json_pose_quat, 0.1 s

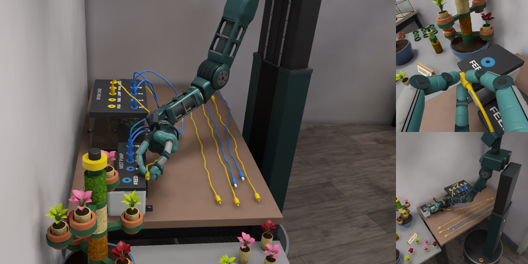R 550 312 889, 62 70 -36, 40 -67 -63, 11, tips 0 -12 151, 12 7 152, -13 8 152. Base. Camera 955 1227 1529, -46 -77 -45, -88 47 8
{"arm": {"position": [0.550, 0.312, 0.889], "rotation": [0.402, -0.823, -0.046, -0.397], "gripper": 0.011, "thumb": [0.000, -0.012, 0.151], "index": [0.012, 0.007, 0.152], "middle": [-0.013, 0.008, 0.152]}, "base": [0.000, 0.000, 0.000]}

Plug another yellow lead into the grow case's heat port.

{"arm": {"position": [0.555, 0.310, 0.884], "rotation": [0.399, -0.826, -0.044, -0.396], "gripper": 0.000, "index": [0.010, 0.006, 0.151], "middle": [-0.009, 0.005, 0.150]}}
